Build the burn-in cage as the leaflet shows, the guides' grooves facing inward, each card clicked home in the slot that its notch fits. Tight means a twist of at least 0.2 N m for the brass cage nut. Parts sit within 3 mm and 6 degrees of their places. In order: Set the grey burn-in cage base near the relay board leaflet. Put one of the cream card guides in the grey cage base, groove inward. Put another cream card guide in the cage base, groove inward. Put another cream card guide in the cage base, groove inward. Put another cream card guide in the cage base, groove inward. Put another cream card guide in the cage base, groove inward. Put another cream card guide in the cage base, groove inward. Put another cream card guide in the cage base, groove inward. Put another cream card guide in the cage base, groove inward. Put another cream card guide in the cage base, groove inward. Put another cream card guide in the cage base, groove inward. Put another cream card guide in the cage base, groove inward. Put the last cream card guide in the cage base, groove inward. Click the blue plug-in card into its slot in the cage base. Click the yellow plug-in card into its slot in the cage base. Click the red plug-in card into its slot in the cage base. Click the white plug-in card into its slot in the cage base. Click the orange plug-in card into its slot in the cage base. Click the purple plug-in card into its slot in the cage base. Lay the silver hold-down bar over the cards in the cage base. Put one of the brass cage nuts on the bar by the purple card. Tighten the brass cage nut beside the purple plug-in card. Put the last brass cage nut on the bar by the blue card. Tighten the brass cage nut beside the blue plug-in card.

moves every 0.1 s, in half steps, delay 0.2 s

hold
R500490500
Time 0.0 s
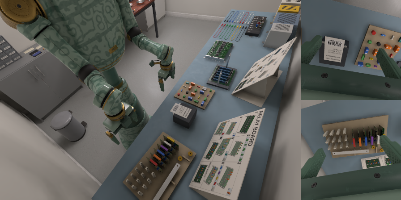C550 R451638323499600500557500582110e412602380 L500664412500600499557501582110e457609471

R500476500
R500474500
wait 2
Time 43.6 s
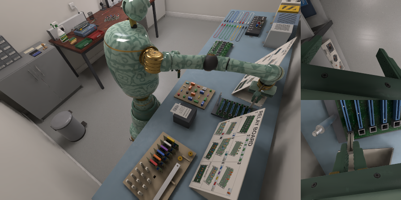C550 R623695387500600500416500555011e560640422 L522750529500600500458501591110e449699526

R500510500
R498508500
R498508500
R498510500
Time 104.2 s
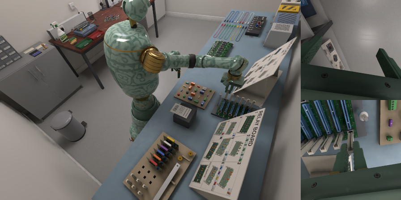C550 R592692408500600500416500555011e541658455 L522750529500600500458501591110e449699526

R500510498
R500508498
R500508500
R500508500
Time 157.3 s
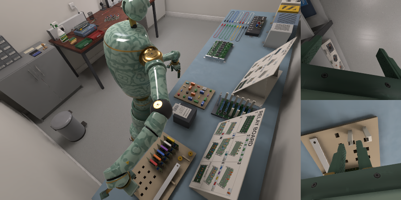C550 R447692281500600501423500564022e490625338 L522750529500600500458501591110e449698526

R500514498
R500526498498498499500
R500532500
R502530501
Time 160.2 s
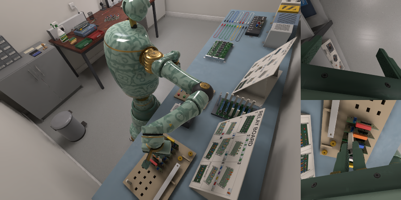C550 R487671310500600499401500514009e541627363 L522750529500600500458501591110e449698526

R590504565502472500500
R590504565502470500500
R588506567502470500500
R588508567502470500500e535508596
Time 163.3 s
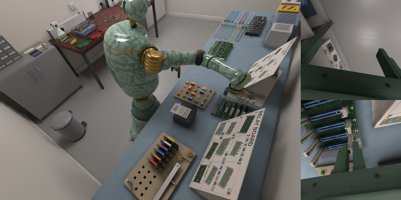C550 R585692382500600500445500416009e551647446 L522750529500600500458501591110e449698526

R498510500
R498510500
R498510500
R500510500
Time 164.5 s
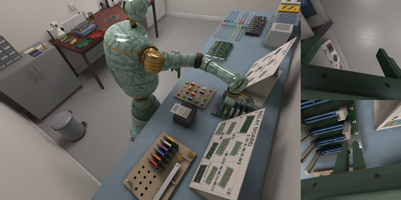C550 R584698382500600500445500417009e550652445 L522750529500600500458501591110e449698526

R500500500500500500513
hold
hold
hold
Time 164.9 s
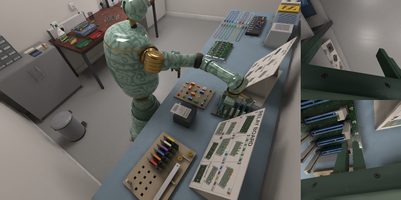C550 R584698382500600500445501417022e550652445 L522750529500600500458501591110e449698526

R498496500
R498476500
R495454497
R475444483500510500500
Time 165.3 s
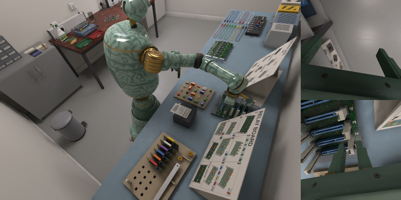C550 R584696382500600500445500417022e550651446 L522750529500600500458501591110e449698526

R451446466500520500500
R427462454500526500500
R413476445500530502500
R407486438500530502500
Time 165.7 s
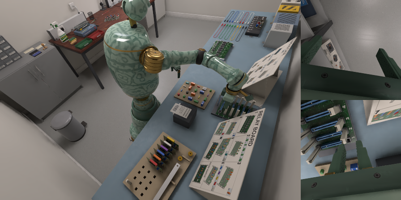C550 R575686376501600500435501424022e554642445 L522750529500600500458501591110e449698526

R405490436500530500500
R405492438500532500500
R405494438500532502500e517498432
R405496438500530502500
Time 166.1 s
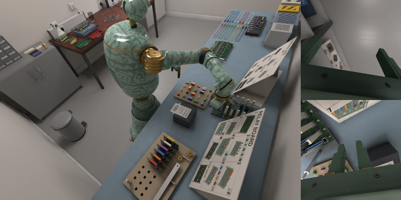C550 R558684365501600500421501438022e558639435 L522750529500600499458501591110e449698526

R407496438498530500500
R407498438498532500500
R405498438500532502500
R405498438500530502500
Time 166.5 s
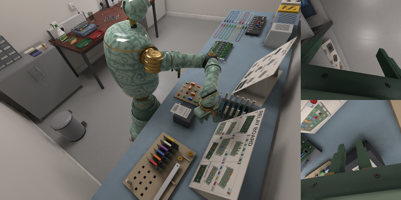C550 R538683352501600500409501458022e560638417 L522750529500600499458501591110e449698526

R407500438500530500500
R408500440498530500500e478504398
R408500440498530500500e467508397
R407500438499530502500
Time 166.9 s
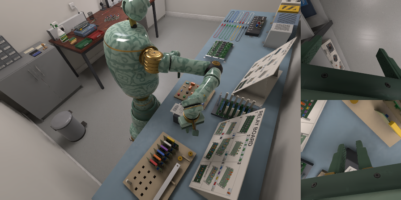C550 R515683337501600501402501483022e557637394 L522750529500600500458501591110e449698526

R405500438500530502500
R405502438500530500500
R405502438498532500500
R408502440498532500500
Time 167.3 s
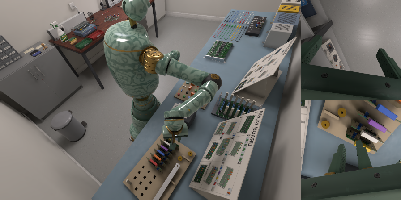C550 R497683325501600501400501502022e547636372 L522750529500600499458501591110e449699526

R408504440499530502500
R407504438499530502500
R407506438498530500500
R405508438498532500500
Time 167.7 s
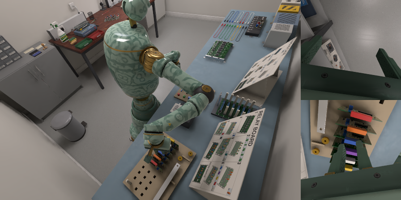C550 R475684311501600500404501528022e532633355 L522750529500600499458501591110e449699526

R407508438500532502500
R407510438500530502500
R411514439498530500500
R422520447496528501500
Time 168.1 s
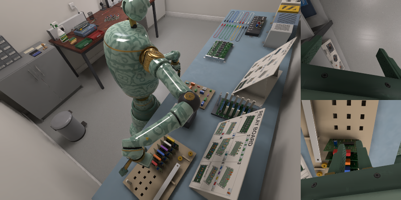C550 R455686298501600501413501549022e511623342 L522750529500600499458501591110e449699526

R434522456499522502500
R456524469499514502500
R475524481499508502500
R491516490
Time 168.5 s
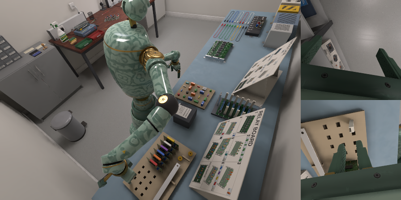C550 R440690289501600500422501563022e491619338 L522750529500600499458501591110e449699526

R499504496
hold
hold
R500514500
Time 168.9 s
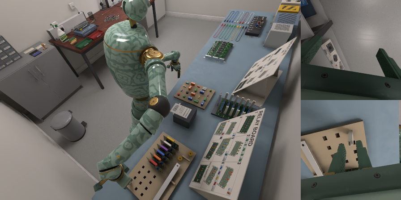C550 R439692288501600499423501564022e489619338 L522750529500600500458501591110e449699526

R500526500
R502532500
R502530500
R500524500500498500500
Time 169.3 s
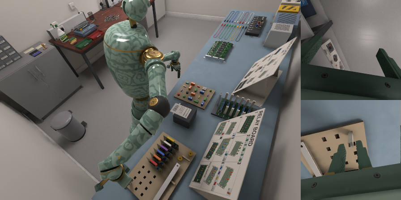C550 R439697288501600499423501564022e488621338 L522750529500600500458501591110e449699526

R500514500
hold
hold
R498500500500500500485
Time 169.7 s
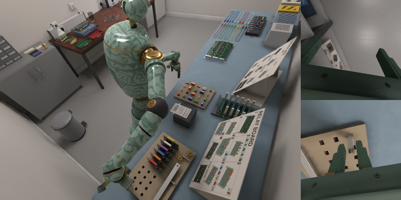C550 R439701287501600499422501563022e486622337 L522750529500600500458501591110e449699526

hold
hold
R500500500
R500496500500500500496
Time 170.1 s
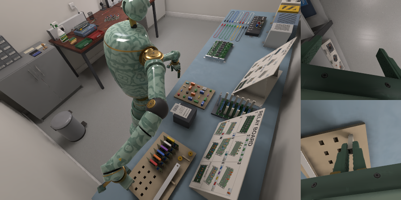C550 R439700288501600500422501563009e486622337 L522750529500600500458501591110e449699526

R500480500
R500458502
R508430508500492500500
R520410516500480500500
R542412529500474500500
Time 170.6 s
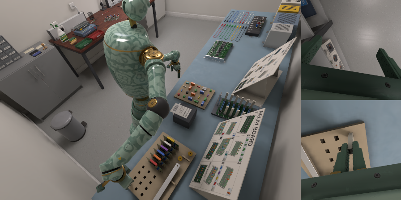C550 R440692288500600499421501561009e490620338 L522750529501600500458501591110e449699526

R562426543502472500500
R574444552502472500500
R582458559501472498500
R587472562501470498500
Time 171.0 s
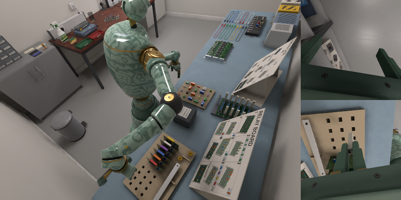C550 R449677295500600499412500547009e509621342 L522750529500600500458501591110e449699526

R589480563501470498500
R589486563502470500500
R590490565502470500500
R590494565503470497500
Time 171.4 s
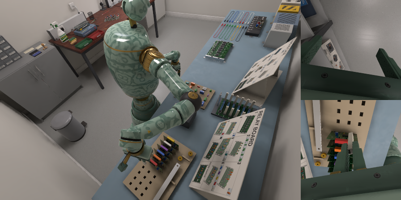C550 R470671309500600499403500525009e528632352 L522750529500600500458501591110e449699526

R591496565503472497500
R591498565501472498500e568516578
R591502565502470500500
R590504565502470500500
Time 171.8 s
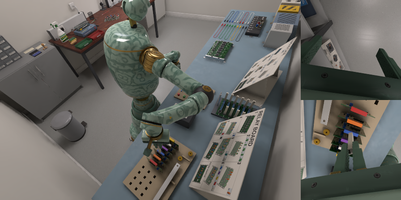C550 R487670321500600499400500506009e543637367 L522750529500600500458501591110e449698526

R590506567502470500500
R590506567501470498500
R590506565502472500500e537508604
R590508565502472500500e527514607
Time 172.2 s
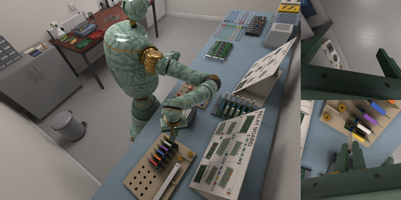C550 R506671335500600499401499485009e555639388 L522750529500600500458500591110e449698526

R588510565502470500500e519512606
R590510565502470500500e514500610
R590510565502472500500e505494608
R590510565501472498500e495502602
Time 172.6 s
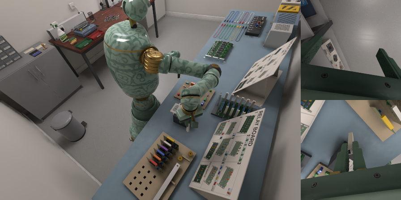C550 R525673348499600500407499464009e560641411 L522750529500600500458501591110e449699526

R587512564501470498500
R587514564502470500500
R587516564502472500500
R587520564500472500500e476512572
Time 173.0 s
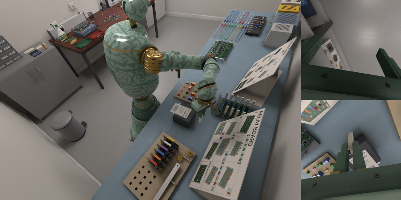C550 R544676362500600500417500445009e557643432 L522750529500600500458501591110e449698526

R587522562500472500500
R586526560500470498500
R582530559501472498500
R570536551501476498500
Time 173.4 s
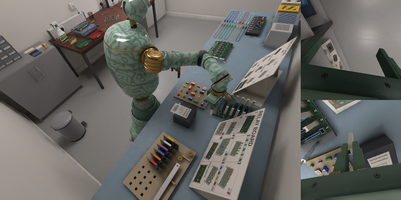C550 R563681375499600500430499429009e552647445 L522750529500600500458501591110e449699526

R555538540501480498500
R535536525500486498500
R517530510500492500500
R504518501
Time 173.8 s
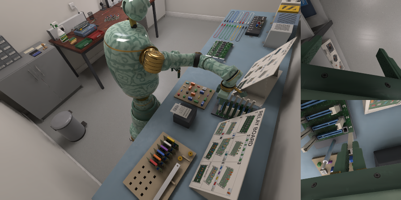C550 R577688386499600501443500418009e547655448 L522750529500600500458501591110e449699526

hold
hold
hold
hold
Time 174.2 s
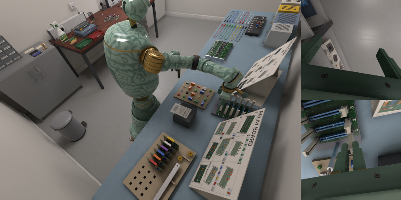C550 R578692386499600501445500416009e546657448 L522750529500600500458501591110e449699526

R500500500
R500502500500500498500
R500506500
R500508500
R500510500498500500500
R498510499
